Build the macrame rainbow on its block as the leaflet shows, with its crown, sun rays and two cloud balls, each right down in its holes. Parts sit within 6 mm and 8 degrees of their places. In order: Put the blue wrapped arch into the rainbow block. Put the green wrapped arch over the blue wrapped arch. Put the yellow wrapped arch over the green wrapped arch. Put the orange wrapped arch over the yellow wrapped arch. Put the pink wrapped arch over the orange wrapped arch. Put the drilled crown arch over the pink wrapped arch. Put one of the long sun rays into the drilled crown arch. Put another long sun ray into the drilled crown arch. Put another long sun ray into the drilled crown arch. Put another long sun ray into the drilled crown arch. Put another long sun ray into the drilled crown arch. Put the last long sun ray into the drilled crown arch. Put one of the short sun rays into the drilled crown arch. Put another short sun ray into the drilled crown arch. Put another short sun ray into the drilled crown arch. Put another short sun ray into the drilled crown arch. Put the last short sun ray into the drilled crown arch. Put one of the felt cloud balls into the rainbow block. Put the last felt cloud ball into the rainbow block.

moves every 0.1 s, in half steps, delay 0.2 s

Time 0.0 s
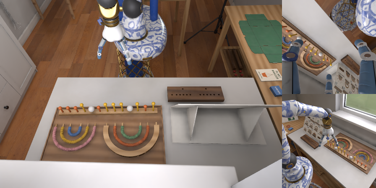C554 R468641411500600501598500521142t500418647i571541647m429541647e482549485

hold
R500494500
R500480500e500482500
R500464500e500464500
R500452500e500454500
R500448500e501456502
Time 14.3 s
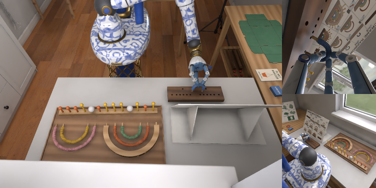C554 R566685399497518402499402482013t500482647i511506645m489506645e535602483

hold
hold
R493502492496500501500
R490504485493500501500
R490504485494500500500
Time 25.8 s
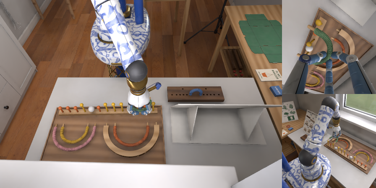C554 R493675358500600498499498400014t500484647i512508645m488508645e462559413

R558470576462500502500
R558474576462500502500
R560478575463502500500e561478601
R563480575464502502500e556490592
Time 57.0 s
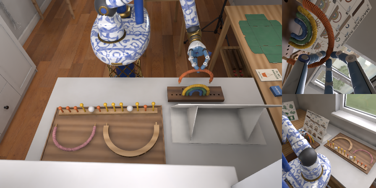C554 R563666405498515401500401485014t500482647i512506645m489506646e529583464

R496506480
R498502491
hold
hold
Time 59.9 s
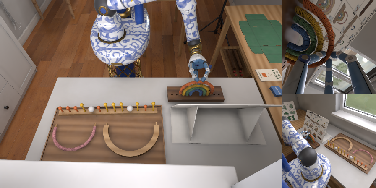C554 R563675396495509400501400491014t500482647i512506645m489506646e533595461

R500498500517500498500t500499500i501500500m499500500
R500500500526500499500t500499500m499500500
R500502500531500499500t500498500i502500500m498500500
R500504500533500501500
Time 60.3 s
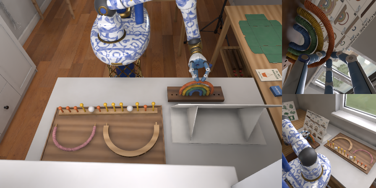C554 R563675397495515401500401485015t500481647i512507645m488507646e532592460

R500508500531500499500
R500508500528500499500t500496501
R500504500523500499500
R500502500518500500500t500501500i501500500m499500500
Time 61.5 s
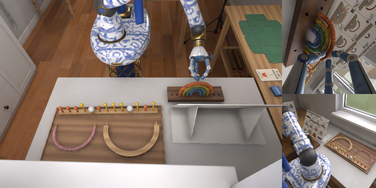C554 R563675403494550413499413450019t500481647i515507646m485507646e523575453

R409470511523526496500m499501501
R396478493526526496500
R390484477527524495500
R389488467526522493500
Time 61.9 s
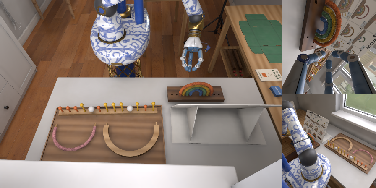C554 R550668410483561422489421440021t500481647i516509646m484509646e514563453

R389492461526518490500
R391494457526514490500
R393496453525512492500
R394498449525508492500
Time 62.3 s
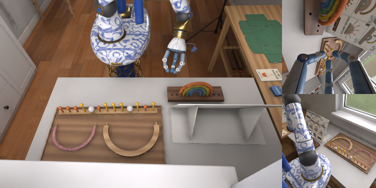C554 R527666405477575438475434429022t500481647i516509647m484509647e497551447

R397500446526504490500
R396502445526500490500
R399504442523496490500
R399504439523492490500
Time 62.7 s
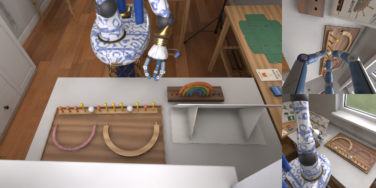C554 R505666395479587455467450420022t500481647i516509647m484509647e480543444

R400506436525488492500
R401506435525486492500
R403508434525482492500
R401510432526478493500e398530440
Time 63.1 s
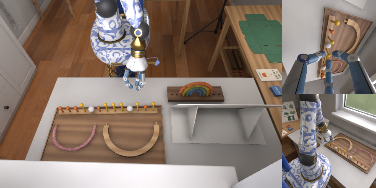C554 R484668383488595470468468411022t500481647i516509647m484509647e465541439

R401512432524476495500e395542437
R404514432524474495500
R407516433524472497500
R411518431523472499500
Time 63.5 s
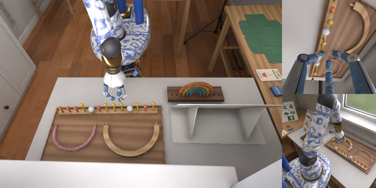C554 R464670369497599488480487403022t500481647i516509647m484509647e445547427

R413520430513480499500
R413522430506490500500
R413524430
R414528429
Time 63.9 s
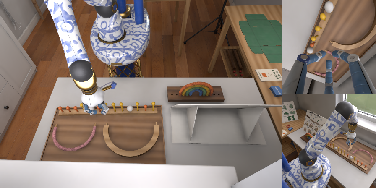C554 R443674353500600504499504400022t500481647i516509647m484509647e426563413

R417532429
R420536429
R424544428
R430552431
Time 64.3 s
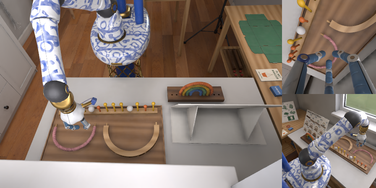C554 R427680340501600505500505400022t500481647i516509647m484509647e421574407

R444560445
R463564461
R483554478
R496538490
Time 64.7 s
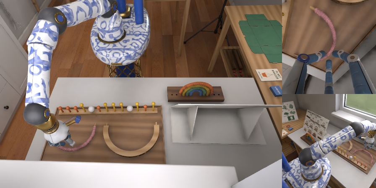C554 R412690327501600505500505400022t500481647i516509647m484509647e418595398

R500518497
hold
hold
hold
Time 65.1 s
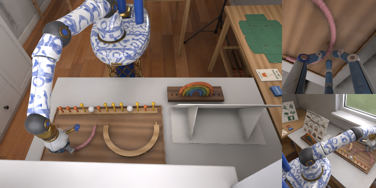C554 R410699324500600504500504400022t500481647i516509647m484509647e419604396

R503502500t500497500i503502500m497502500
R504506499
R503510497500502500500
R502510499
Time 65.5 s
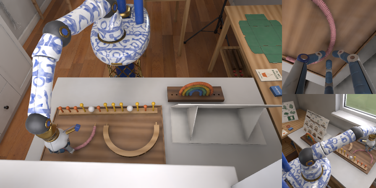C554 R410699324500600504500504400023t500480647i517509647m483509647e419603396

R500510500
R500510500
R500512500
R500512500
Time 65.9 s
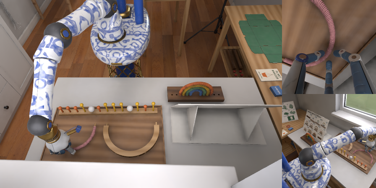C554 R410701324500600504499504400028t500478647i519511647m481511647e419605395

R500510500
R500508500
R500508500
R500510500
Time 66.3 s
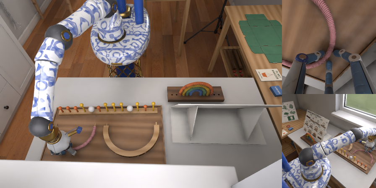C554 R410704324500600504499504400028t500478647i519511647m481511647e419607395

R500510500
R500498500
R501498502m500501500
hold
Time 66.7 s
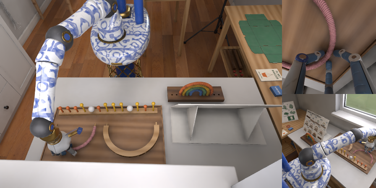C554 R410705324500600503499503400028t500478647i519511646m481510647e420608395

hold
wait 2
Rt500503500i497498500m503498500
Rt500505500i496498500m504497500
Rt500505500i496497500m504497500
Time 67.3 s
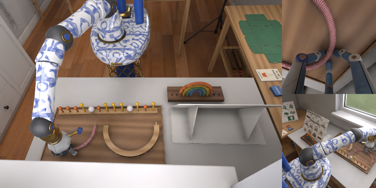C554 R410705324500600504499504400028t500478647i519511647m481511647e420608395

Rt500505500i495497500m504497500
Rt500500499i495497500m502499500
Rt500504498i496498498m504498498
Rt500508496i492495495m509495495
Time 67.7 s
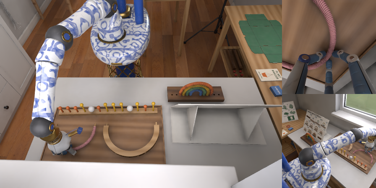C554 R410705324500600504499504400019t500482647i515509648m485509647e420608395

Rt500513494i488493492m513492492
Rt500512495i489492493
Rm510492494
hold
Ri491491494m508491494
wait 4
R500496500i492490495m507491495
R500486500
R500470500
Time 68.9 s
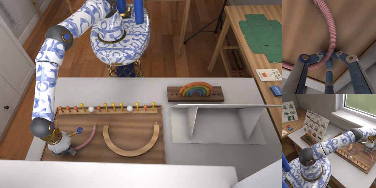C554 R410705324500600504499504400014t500483646i512508645m489508645e420607395

R507448505
R519428513
R536418527
R555418539t500512494i493491495m507491496
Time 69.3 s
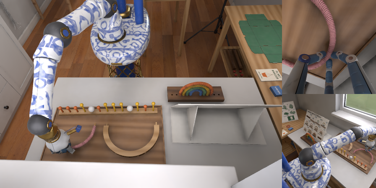C554 R411699324500600504499504400014t500483647i512507645m488507645e419602396

R568426547
R574434552
R580442555
R582446558
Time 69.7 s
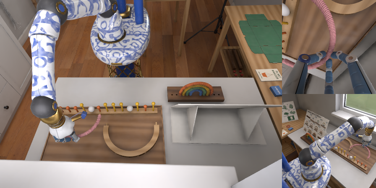C554 R421682331499600503499503400014t500482647i512507645m488507645e422582402

R584452557i494491495m505491495e527438537
R587456557
R587460557502500499500
R589462560
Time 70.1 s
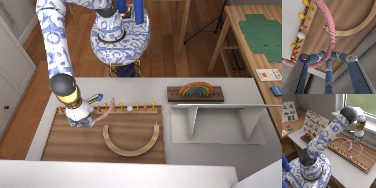C554 R438671343499600503499503400014t500482647i512507645m488506645e428566410

R591466559t500514493i495492496m505492496
R591468559
R592472560499500498500
R592474560492500499500
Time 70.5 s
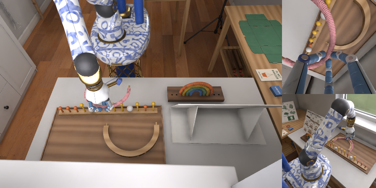C554 R457663355499600502499502400014t500482647i512506645m488506645e437555419

R592478560480500499500
R591480559470500499500i496491496m504492497
R585482558465500499500
R583484555462500499500
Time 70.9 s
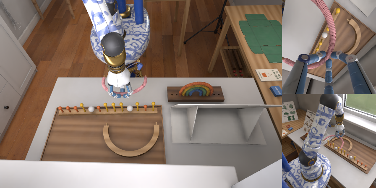C554 R476657367499600494499494400014t500482647i512506645m488506645e447546429

R581488554462500499500
R584492554463500500500
R584494554463500500500
R584496554463500500500
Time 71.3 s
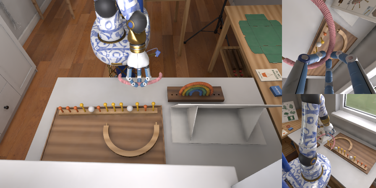C554 R494654378499594467499467406014t500482647i512506645m488506645e459538445

R584498551462500499500e545508500
R586500550462500499500
R587502549460502497500
R589504547460502497500
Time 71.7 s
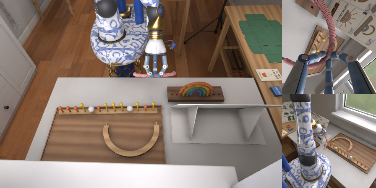C554 R511653389498582443500443418014t500482647i512506645m488506645e469538451

R589508547462500499500
R586512544462500502500
R586514541460500500500
R588518537460500500500t500515493i497492497
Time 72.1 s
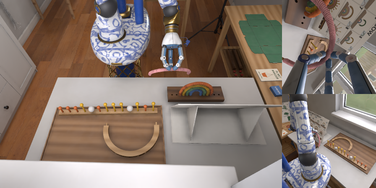C554 R530653398498563422499422437014t500482647i512506645m488506645e487546445

R587524530460502500500
R585530521460500500500
R576536505463500500500
R562538486469500501500
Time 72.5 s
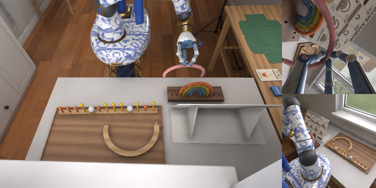C554 R549656406497538408499408462014t500482647i512506645m488506645e511563447

R537536460476500500500
R517530446483498502500
R502520451491498502500
R497512463
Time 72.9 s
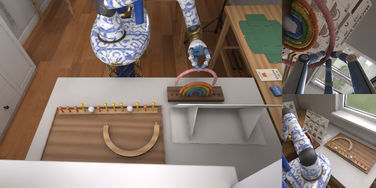C554 R563663403497516401499401484014t500482647i512506645m488506645e526582451

R496506480500500500500
hold
hold
hold
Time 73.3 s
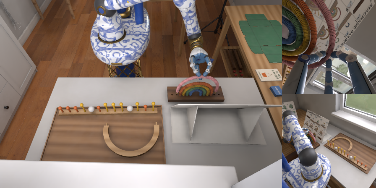C554 R563666396498512401500401488014t500482647i512506645m488506645e527587448

hold
R500502500502502499500
R500502503502504496500
R500502503502504496500
hold
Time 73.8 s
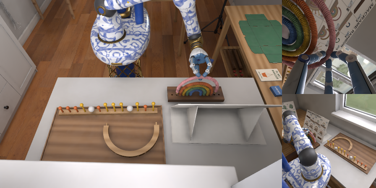C554 R563666396497513401499401487014t500482647i512506645m488506645e527587448

R500502500502502499500
hold
hold
hold
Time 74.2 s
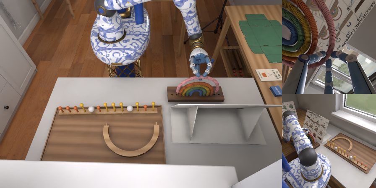C554 R563667396495514401497401487014t500482647i512506645m488506645e528587448

R500500500498498501500
R498502501
R498504501498498504500
R498508501
R500510500
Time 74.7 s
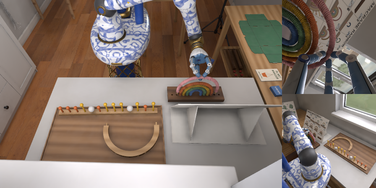C554 R563667396496513401498401487014t500482647i512506645m488506645e528587448

R500510500
R500510500
R500510500
R500506500
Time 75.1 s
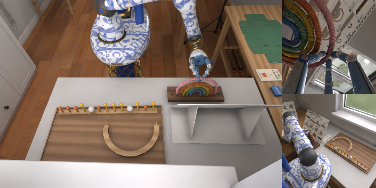C554 R563669396496512401500401488014t500482647i512506645m488506645e529589448

hold
R498500501
hold
R500500500
R500500500502500499500t500509496i498495498m502495498
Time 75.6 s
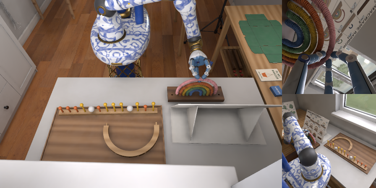C554 R563671396496512401500401488014t500482647i512506645m488506645e529590448

R500498500504500499500t500501500i500499500m500499500
R500498500513500499500t500499500i501500500m499500500
R500498500521500500500t500499500i502501500m498501500
R499502498528500499500t500499500
R498504501531500499500t500499500
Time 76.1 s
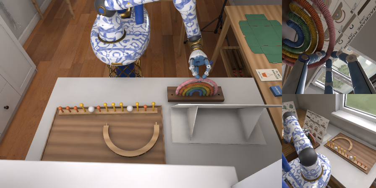C554 R563671397496517401499401483016t500481647i513507646m488507646e528588448

R500504500531500499500
R500504500531500499500t500500499
R502504499528500499500
R500504500521500500500i501500500m499500500
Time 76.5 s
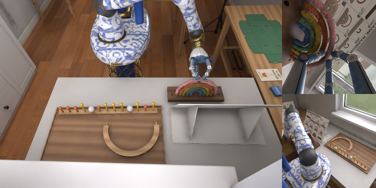C554 R563672397496537407499407463019t500479647i514508645m486508645e523580443

R500502500513500499500t500501500i501501500m498501500
R498500504507500499500
R499496508i502500500
R500490518
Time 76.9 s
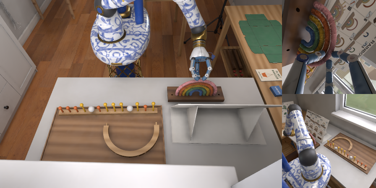C554 R563673397497551414498414449020t500480647i515509646m486509646e518576439

R498480528503500500500
R493468538506500500500i500500501m500500501
R478458530513500499500m499501501
R453450509521500500500i500501501
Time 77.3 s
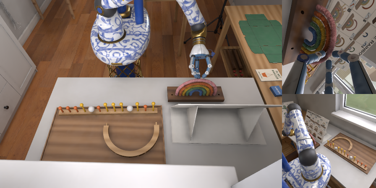C554 R563671401497553415498415447021t500480647i516509646m484509645e517573441

R430450484527500500500
R416454459531500499500
R412464441534500500500e381428476
R410472430535500501500i501500500
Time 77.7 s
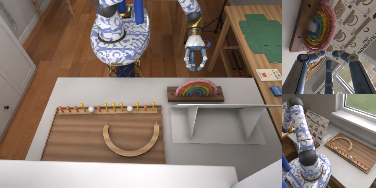C554 R554662404498563423498423437022t500480647i516510647m484509646e505559440

R413482422535500501500
R415490418537500500500
R418498415536500498500
R421504412534500500500
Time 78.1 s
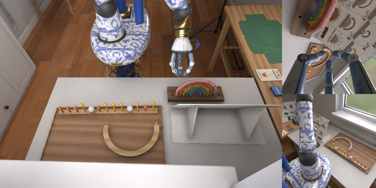C554 R534656389498582444499443418023t500480647i517510647m483510646e477546436

R424510410534498500500
R427514410534498500500e429536424
R427520410534498500500
R430526410534498500500
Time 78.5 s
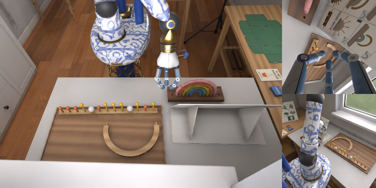C554 R519658373499593463498463407023t500480647i517510647m483510646e466547428

R433530407534498500500
R436534408534500500500
R437540412527500500500
R439544415517498501500
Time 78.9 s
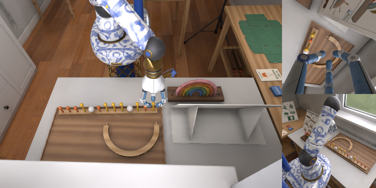C554 R504663355500599488499488401023t500480647i517510647m483510646e452560410

R442548415508498501500e489584451
R446554417e493584458
R450562419e501584465
R456568425e512588468
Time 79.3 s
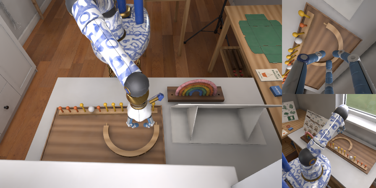C554 R491672337500600505500505400023t500480647i517510647m483510646e448579397

R462574435e517588474
R474578451e520584480
R487568469
R495550486
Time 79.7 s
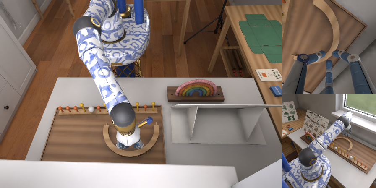C554 R481686321501600506500506400023t500480647i517510647m483510646e450599390

R500528494
hold
hold
hold
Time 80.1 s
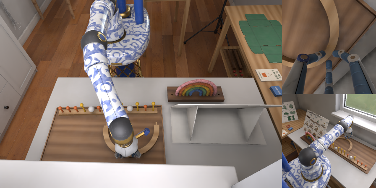C554 R479698318500600505500505400023t500480647i517510647m483510646e453610388

hold
R502502499t500495500i504503500m495503500
R502506499t500490500i509505500m491505500
R502508499498500501500t500491500
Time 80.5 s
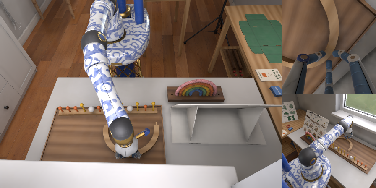C554 R479698317500600504500504400023t500480647i517510647m483510646e453610388

R500508500
R500510500
R500510500m499501500
R500510500
